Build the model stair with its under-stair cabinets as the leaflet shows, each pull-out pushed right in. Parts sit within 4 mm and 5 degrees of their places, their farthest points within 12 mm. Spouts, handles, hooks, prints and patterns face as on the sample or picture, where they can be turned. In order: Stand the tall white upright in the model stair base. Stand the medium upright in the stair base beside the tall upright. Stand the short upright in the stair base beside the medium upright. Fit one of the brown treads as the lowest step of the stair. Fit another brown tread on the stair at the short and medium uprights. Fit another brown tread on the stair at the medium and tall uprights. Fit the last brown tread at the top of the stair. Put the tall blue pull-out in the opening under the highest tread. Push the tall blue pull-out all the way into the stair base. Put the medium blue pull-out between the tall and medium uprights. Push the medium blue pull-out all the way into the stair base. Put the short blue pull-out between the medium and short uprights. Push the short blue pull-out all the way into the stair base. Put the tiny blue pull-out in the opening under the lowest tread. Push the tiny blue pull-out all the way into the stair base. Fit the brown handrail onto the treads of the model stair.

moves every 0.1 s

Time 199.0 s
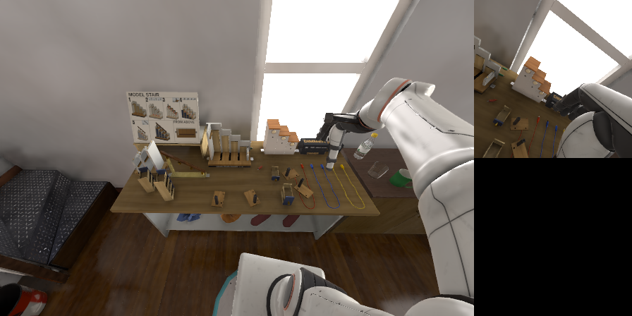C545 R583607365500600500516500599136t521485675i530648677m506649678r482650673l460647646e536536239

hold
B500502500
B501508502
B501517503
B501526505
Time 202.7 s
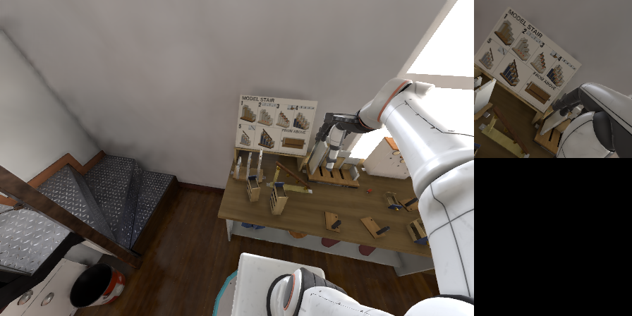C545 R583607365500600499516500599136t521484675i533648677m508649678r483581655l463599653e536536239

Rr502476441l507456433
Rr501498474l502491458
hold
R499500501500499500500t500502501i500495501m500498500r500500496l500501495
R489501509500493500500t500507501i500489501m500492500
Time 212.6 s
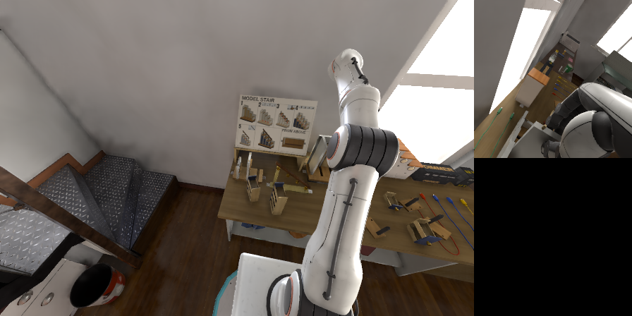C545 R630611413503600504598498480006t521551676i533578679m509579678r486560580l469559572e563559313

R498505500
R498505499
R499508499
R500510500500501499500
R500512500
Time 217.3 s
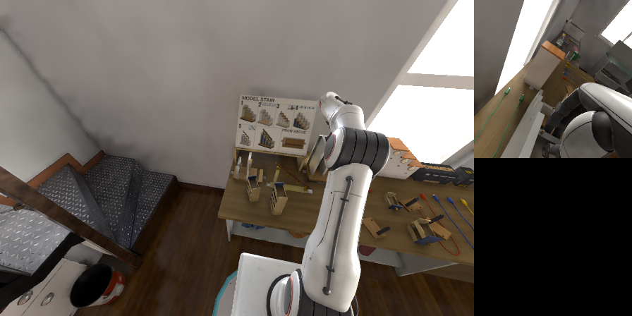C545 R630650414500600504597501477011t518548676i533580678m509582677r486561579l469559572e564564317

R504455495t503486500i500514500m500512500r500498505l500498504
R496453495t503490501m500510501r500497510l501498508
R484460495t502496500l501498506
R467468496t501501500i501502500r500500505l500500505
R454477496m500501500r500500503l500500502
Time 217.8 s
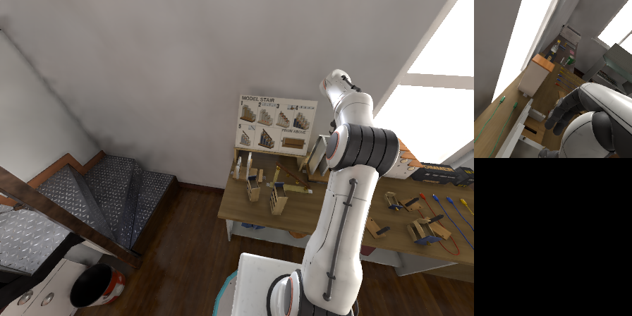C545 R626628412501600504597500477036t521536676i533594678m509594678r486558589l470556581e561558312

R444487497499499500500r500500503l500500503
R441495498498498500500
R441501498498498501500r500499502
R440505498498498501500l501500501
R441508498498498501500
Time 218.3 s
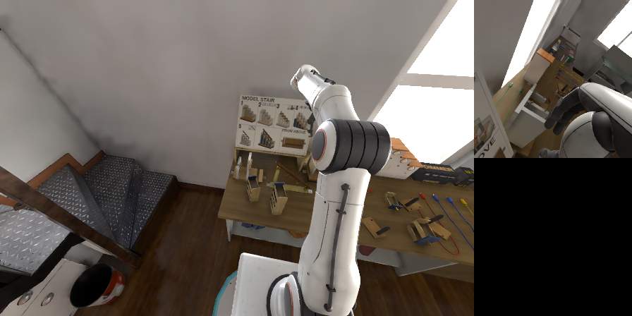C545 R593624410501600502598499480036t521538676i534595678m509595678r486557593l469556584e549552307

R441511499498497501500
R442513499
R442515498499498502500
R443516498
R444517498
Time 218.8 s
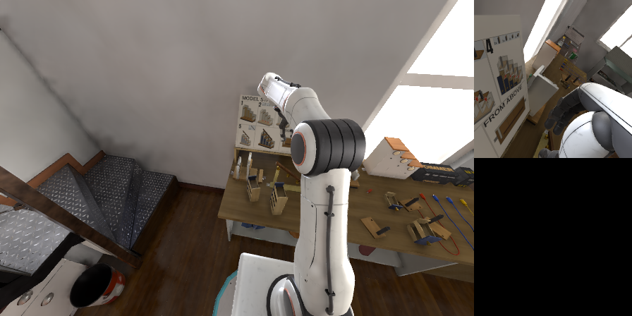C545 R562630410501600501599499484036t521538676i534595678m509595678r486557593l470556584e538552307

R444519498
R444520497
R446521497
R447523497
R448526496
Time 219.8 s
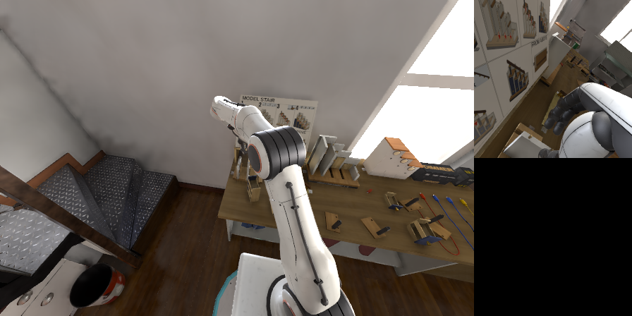C545 R516652407501600500599499483036t521538676i534595678m509595678r486557593l470556584e520561313

R501498499
hold
hold
hold
R502499499
R503499499
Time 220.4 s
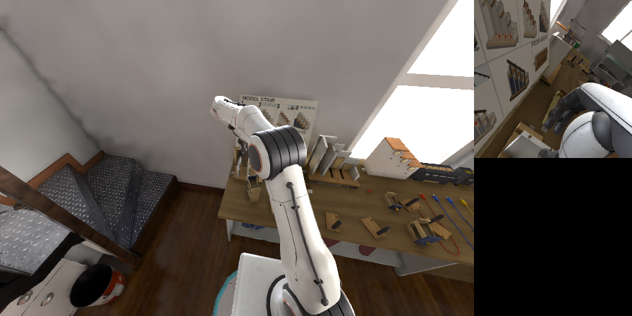C545 R516651407500600500599500484036t521538676i534595678m509595678r486557593l470556584e520561313

hold
hold
hold
R501507500499499500500t500504500i500496500m500495500
R502516501
R502523501i500496500m500495500
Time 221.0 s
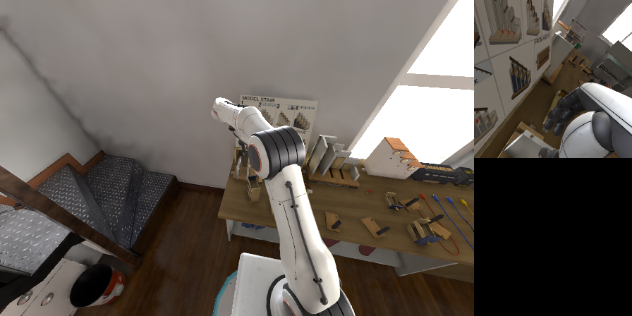C545 R516654407500600499599500485032t521539676i534593678m509593678r486557593l470556584e520563315

R502525499t500503500i500496500m500495500
R501523498t500503500i500496500m500495500
R501517499i500496500m500495500
R500509499t500503500i500496500m500495500
Rt500503500i500496500m500495500
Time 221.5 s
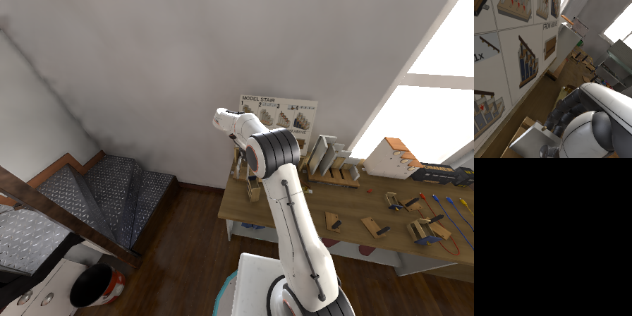C545 R517666407500600499599500484021t521544676i534587678m509585678r486557593l470556584e519565317

R501498499t500503500i500496500m500495500
Rt500503500i500496500m500495500
Rt500503500i500496500m500495500
Rt500504500i500495500m500495500
Rt500499500i500495500m500500499
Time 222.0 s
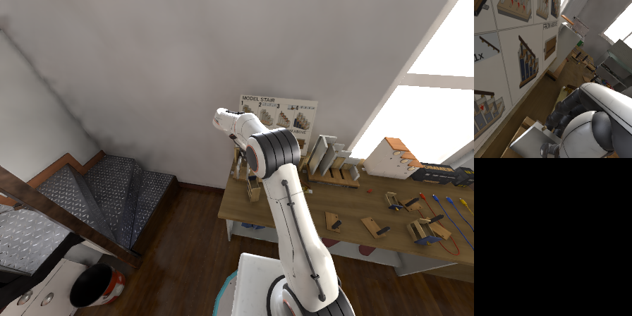C545 R517666407500600499599500485010t522547677i534580678m509578679r486557593l470556584e519565317

Ri500495500m500501499
Rt500506498i499498499m499496498
Rt501517495i498496497m499491497r500501497l500500497
Rt502526492i497492496m499487495r500500496
Rt503526492i498490496r500500496l501501496
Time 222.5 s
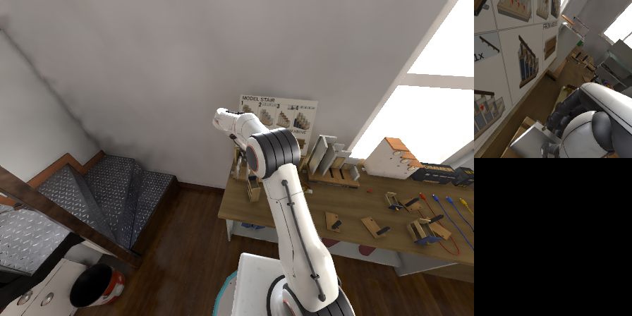C545 R517666407500600499599500485007t522548676i534578677m509576678r486557592l470556583e519565317

Rt502525492m499488494r500500496l501501496
Rt502524492i498489496r500500496
Rm499487494r499500496l500501497
Rr499501496l500501497
hold
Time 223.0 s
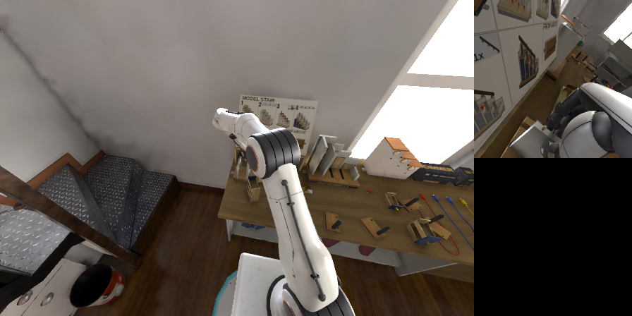C545 R517666407500600499599500485006t522550676i534578678m510576678r486557585l470558577e519565317

R501497499r500501496l500501497
R501487498
R501473497r500501497l500501497
R502455493
R503443488m498487493r500502498
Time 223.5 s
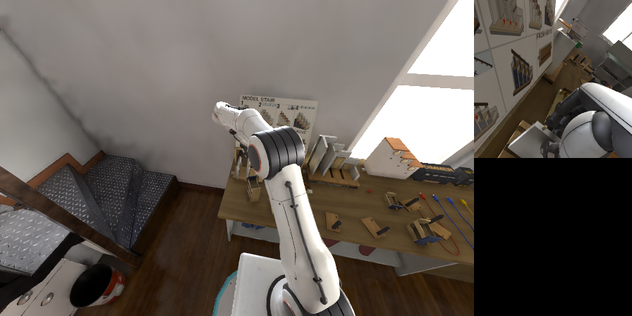C545 R517658406500600499599500485006t522550676i534578678m510576678r486558581l469559573e521561313

R507439483
R511440479
R516443475500500499500i497490496r499502499
R521447471501500499500
R528452468
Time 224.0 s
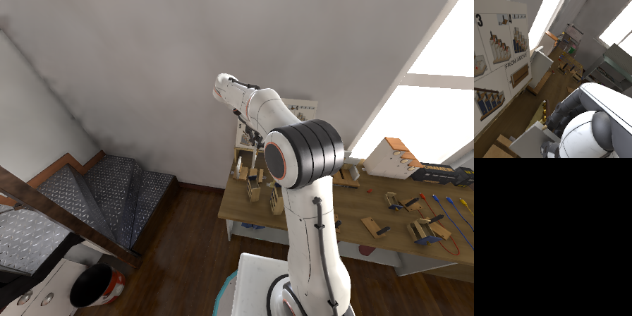C545 R523624395500600502599500485006t522550676i533578678m509576678r486561579l469559572e527547298

R534458465
R541466464500500499500
R546475464
R552483465
R555490468
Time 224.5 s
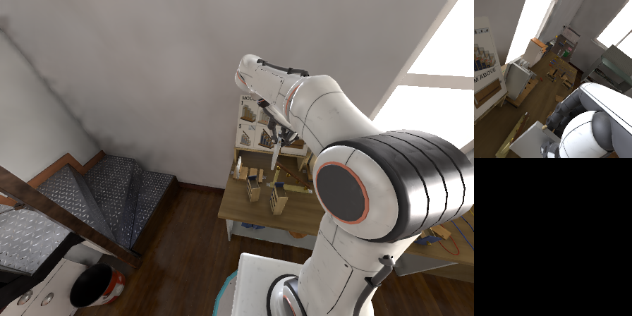C545 R546607378500600503599500486006t522550676i533578678m509576678r485561579l469559572e539537275

R558497472500501499500
R560502476
R561506480
R562508485
R563510491
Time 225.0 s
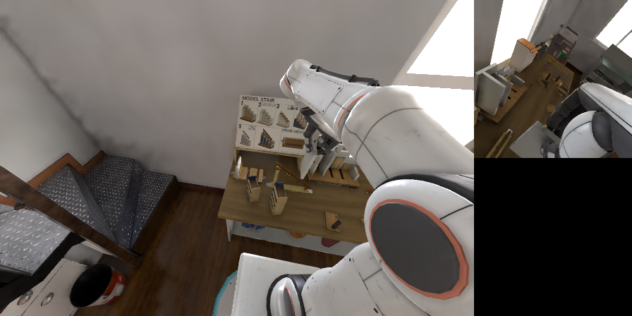C545 R578609367499600503599501485006t522550676i533578678m509576678r485561579l469559572e544535261

R563511496499500498500t501523492i499490496m499486493
R563512502
R563512507499501498500
R562511514
R559510520
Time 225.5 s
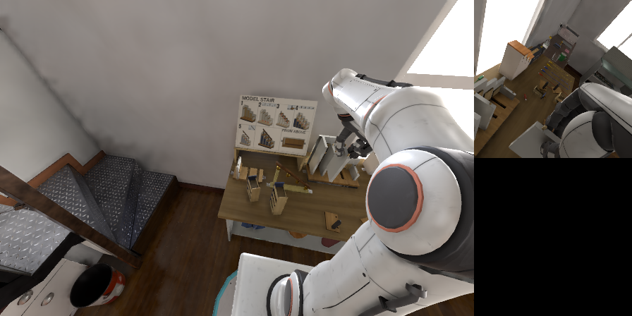C545 R610615370499600501599501485006t522549676i534578677m510576678r485561579l469559572e548536270

R557509526500500499500
R554509532499500499500
R549509539
R543511544
R535515547
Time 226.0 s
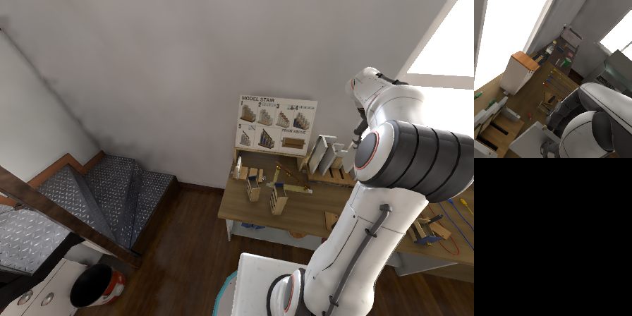C545 R638620389499600499599501484006t522549676i534578677m510576678r485561579l469559572e562546295

R526520547
R517524540
R508524531501500499500
R503515517
R501506506
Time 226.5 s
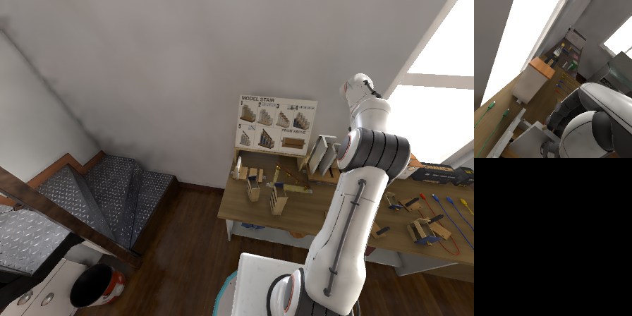C545 R645631407499600498599500484006t522549676i534578677m510576678r485561579l469559572e570562313

hold
R499499499
hold
hold
R499499499
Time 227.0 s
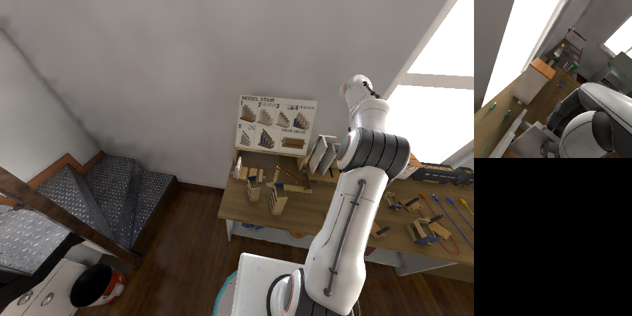C545 R646632408500600499599500484006t522549676i534578677m510576678r485561579l469559572e570562313

R498499500t500523492i498491497m498485492
hold
hold
hold
R500500501501497500500
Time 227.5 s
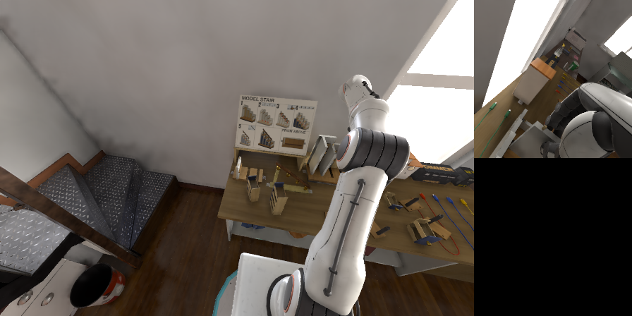C545 R645632408500600499599500485006t522549676i534578678m510576678r485561579l469559572e570562313

R500501503501494500500
R500502504
R499502504
R498503503
R497505500
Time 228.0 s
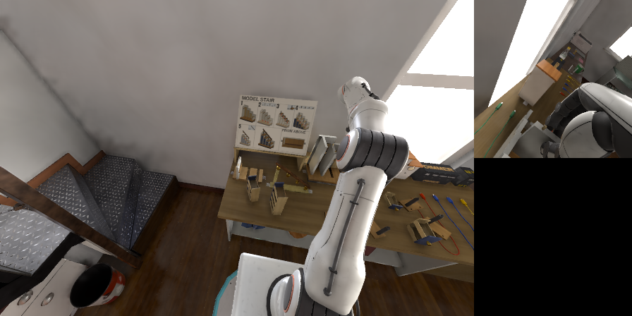C545 R645633410500600500599500490006t522549676i534578678m510576678r485561579l469559572e570562314

R498507499
R499508499
R499510500
R499512500500501499500
R499517501499501500500
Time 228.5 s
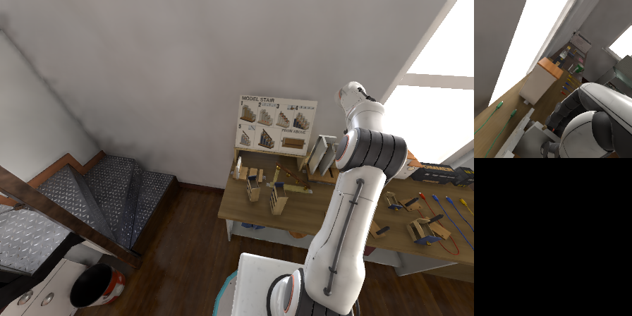C545 R645638411501600500599499489006t521549676i534577678m510576677r485561579l469559572e570563314

R499526503497501500500
R500531503t502524492i497490496m498488495
R499531501
R499532499
R499533499
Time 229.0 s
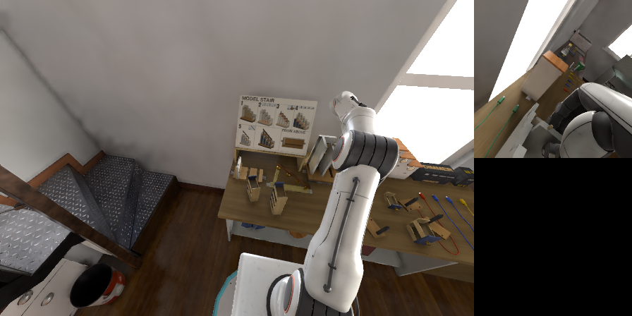C545 R645649412501600498599498488006t519549676i533577677m509576678r485561579l469559572e571566318

R499534500
R499532500
R499524500499500501500
R499515499
hold
hold
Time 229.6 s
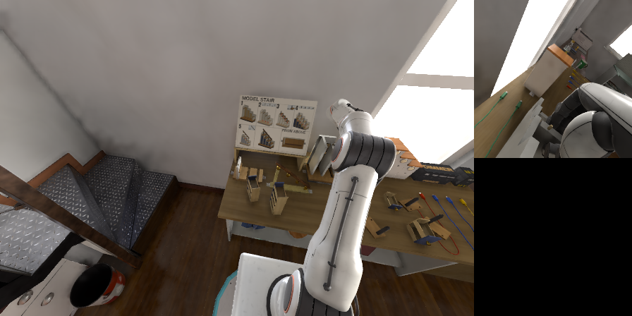C545 R645656412501600498599499489006t519549676i533577677m509576678r485561579l469559572e571568319

R499514499
R499519500499501501500
R499522500
R499522500
R499522499
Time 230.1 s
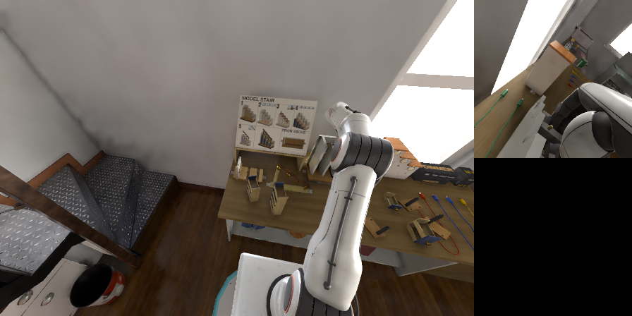C545 R645660412501600498599499488006t519549676i533577677m509576678r485561579l469559572e572569320

R499522499
R499522499
R499521499
R498524499
R497526499
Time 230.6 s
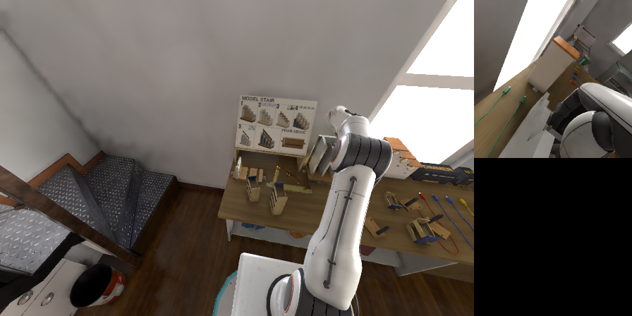C545 R645665412499600499599501488006t519549676i533576677m509575677r485561579l469559572e573571321

R497523499
hold
hold
R498507499499500499500t503513496i499496498m500494497
R499500499500500500500t500501500i500500501m500499500
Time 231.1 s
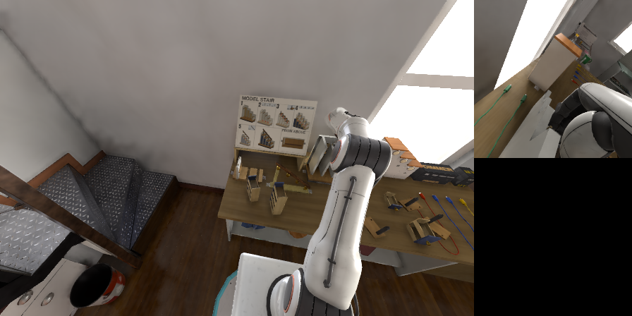C545 R645667412498600499599502488006t519548676i533576677m509575677r485561579l469559572e573572321

R500498499t500499500i500501500m500501500
R500495499t500498500i500501500m500501500
R500487499t500499499i500502499m500502499
R500475498t500498500i500503500m500503500
R502459495t501493499i500511500m500513500r500498505l501498503
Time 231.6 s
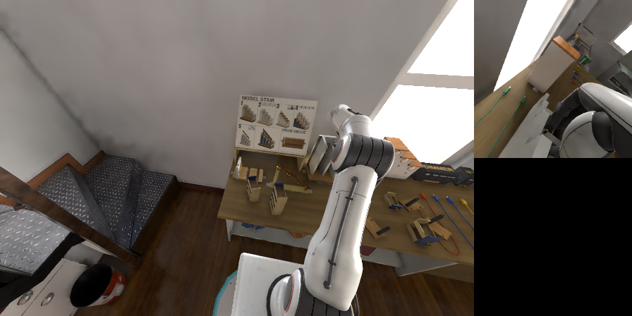C545 R645661411498600499599502488013t518544676i533579677m509578677r485561579l469559572e572569319

R504448492t502489500i501515501m500517501l501496505
R496445490500501500500t502492500i501513501r500497510l501497508
R484448489t502498500r500499506l500499504
R467455491500500499500t501502500i500503500r500500505l501500502
R453465493i500501500r500500503l501500502
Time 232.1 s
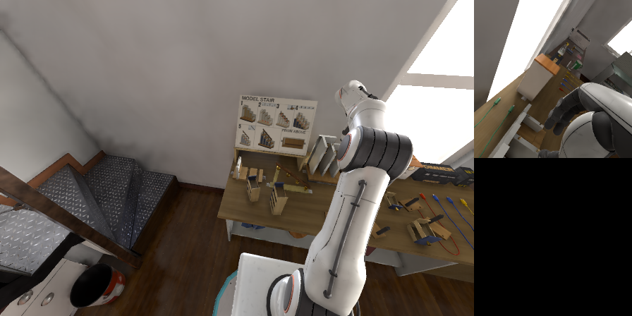C545 R640634407499600500599501487037t521537676i534594678m509595678r486558589l469556580e567559311

R443476496r500500503
R440485498499501500500r500500503l500500502
R437493499499501500500r500499502l500500503
R437499500r500499502
R437503501499500500500l501500502
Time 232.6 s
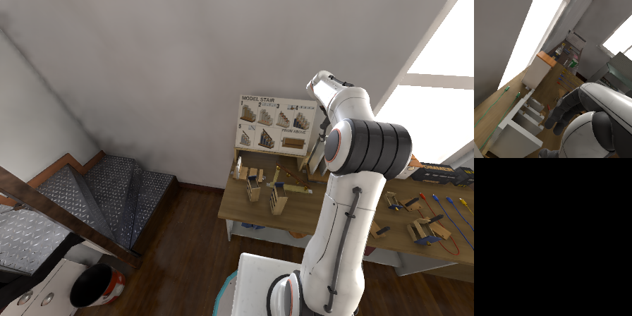C545 R608626406501600500599499486036t521537676i534595678m509595678r486557593l469555584e554550304

R437506501
R437509501
R438510502500501501500
R437513502
R439514502
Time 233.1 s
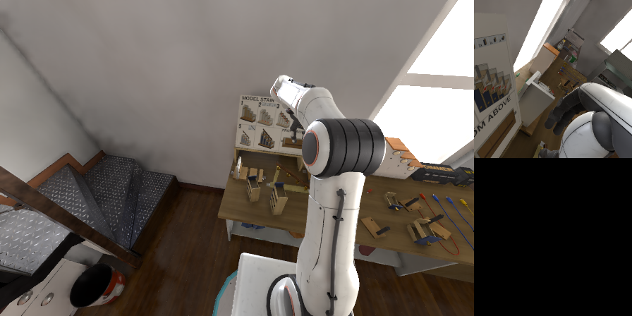C545 R575631407503600500599498485036t521537676i534595678m509595678r486557594l470555584e543549304

R440516502
R441517502
R441519503
R441521503500500502500
R442522502
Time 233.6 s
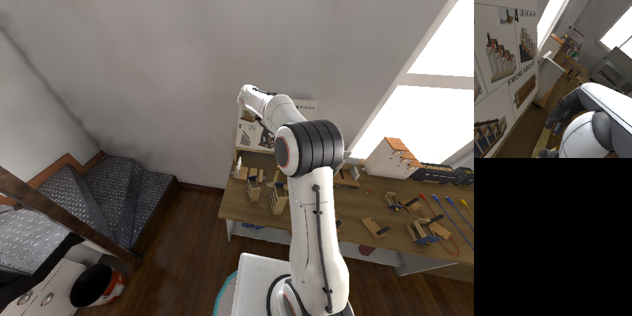C545 R543641408502600500599498485036t521537676i534595678m509595678r486557594l470555584e531554309

R442523501500501502500
R443525502
R445527502500500502500
R447529501
R450529500
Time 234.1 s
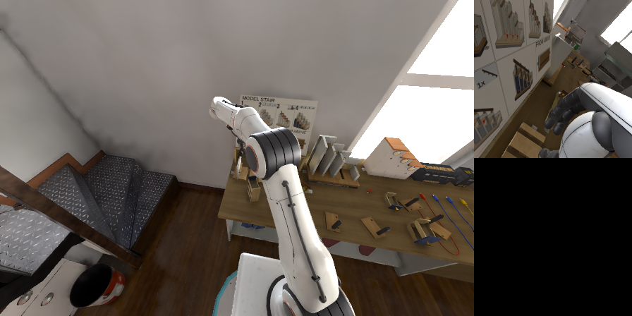C545 R515653409502600500599498484036t521537676i534595678m509595678r486557594l470555584e517565316

R463525500
R479517499
R492508499
hold
hold
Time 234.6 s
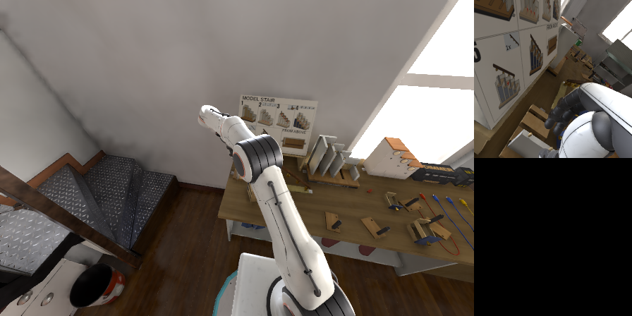C545 R501663409501600500599499484036t521537676i534595678m509595678r486557594l470555584e512572319

hold
hold
hold
R502499499
R503499498
hold
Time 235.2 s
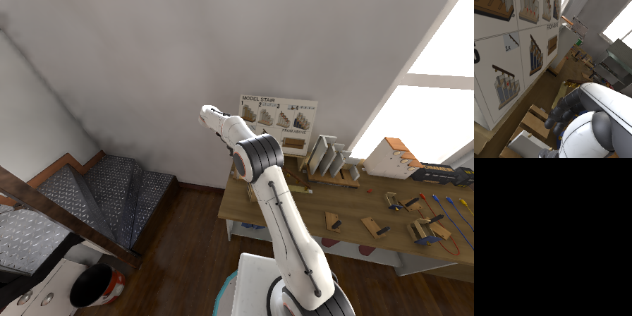C545 R501663409500600500599500484036t521537676i534595678m509595678r486557594l470555584e512571319

R501499499
hold
R501500499t500502500i500498500m500497500
R502507501t500504500i500496500m500495500
R503515503t500504500i500496500m500495500
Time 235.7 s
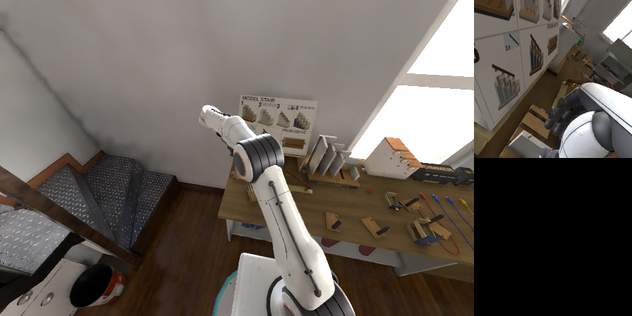C545 R501664409500600500599500484032t521539676i534593678m509592678r486557594l470555584e512572320

R503523502t500504500i500496500m500495500
R502525500t500504500i500496500m500495500
R501523499i500496500m500495500
R501517499t500503500i500495500m500494500
R501509499t500504500i500495500m500494500
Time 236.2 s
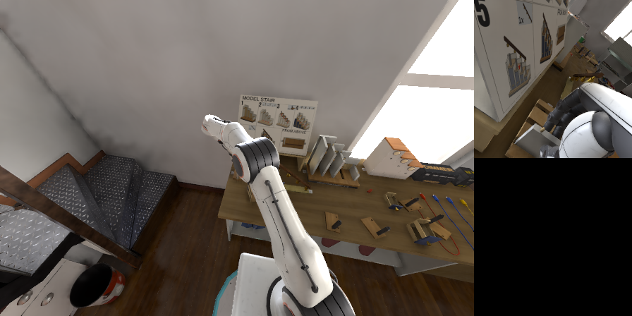C545 R502675410500600500599500484021t521544676i534587678m509585678r486557594l470555584e511576322

R501502499i500495500m500494500
Rt500504500i500495500m500494499
Rt500504500i500495500m500494499
Rt500499500i500495500m500499500
Ri500495500
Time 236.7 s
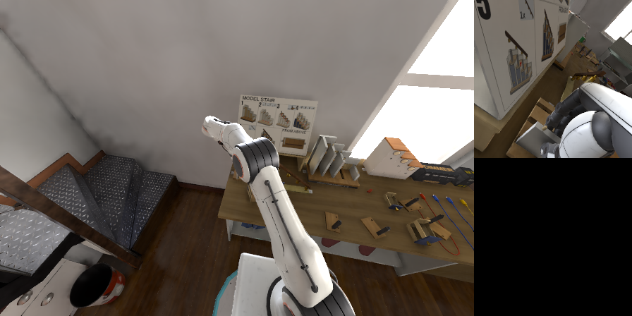C545 R502677410500600500599500484009t522548677i534580678m509578678r486557594l470555584e511577322

Rt500506498i499498499m500497498
Rt501517496i499495498m499493497r500500497l500501497
Rt502526492i498492496m499489495r500500496l501500496
Rt503526491i498489495m499488494r500500496l501501496
R501496499i497488495m499487493r500500496l501501496
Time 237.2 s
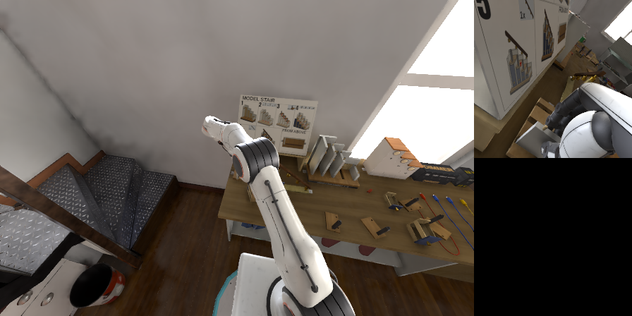C545 R502677410500600500599500484006t522550676i534578678m509577678r486557590l470556581e511577322

R501486499m499487494r500500496
R501472497t502524492r500501496l501501497
R504455492r500501496l500501497
R507444486
R513441480r500501496l500501497
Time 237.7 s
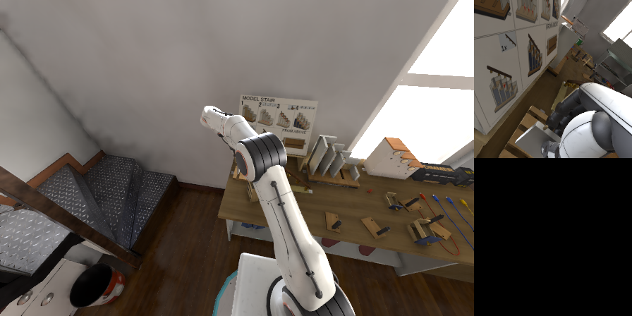C545 R503663408500600500599500484006t522550676i533578678m509577678r486558585l470558576e514568317

R518443474
R523448470r499501497l500501497
R528452468
R534457465r499502498
R539462464
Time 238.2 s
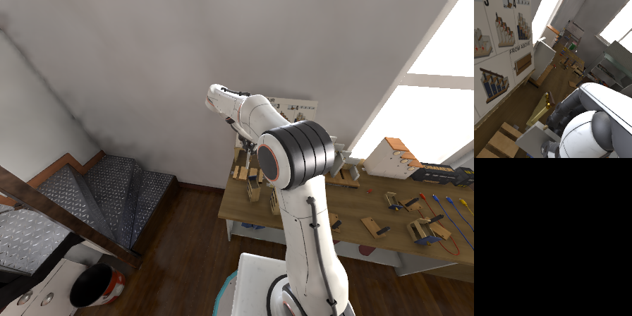C545 R514635394500600501599501485006t522550676i533578678m509577678r486559581l469559573e525548298

R543468464
R548473465
R552479466
R554483469
R558488472
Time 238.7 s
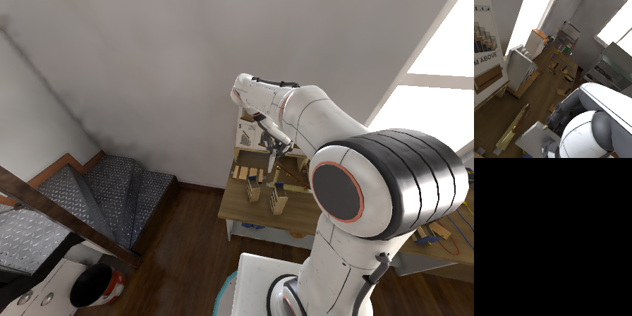C545 R542619375499600501599501485006t522550676i533578678m509577678r485560580l469559572e538537276

R560491475
R561495479
R562497483
R563500486
R565502489
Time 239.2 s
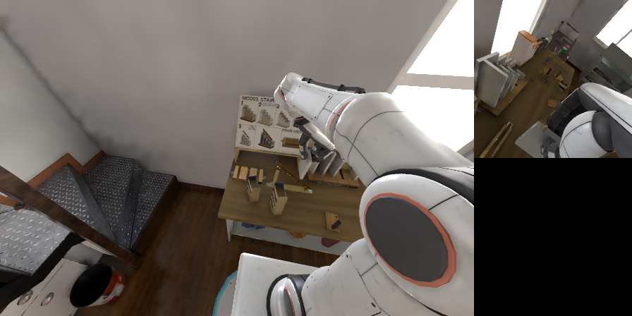C545 R571617366498600500599502485006t522550676i533578678m509577678r485560580l469559572e544535263

R565504494
R565505498
R564507503
R563508506
R563510510
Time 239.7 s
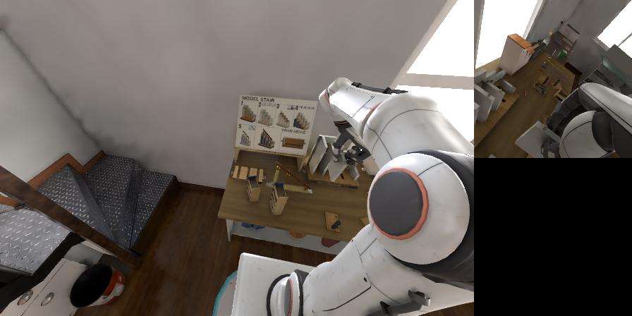C545 R609620366498600500599502484006t522550676i533578678m509577678r485560580l469559572e548535268

R562511514
R561514519
R557516522
R554519527
R551521531
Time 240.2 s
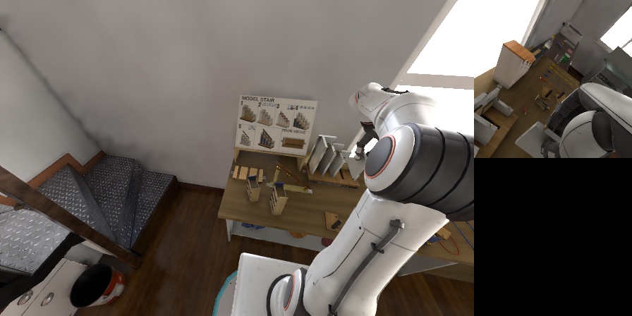C545 R639628377498600499599502484006t522550676i533578678m509577678r485560580l469559572e560542287

R546526535
R539531538
R531536540t501524492m499486493r500501499
R523539540
R514536534
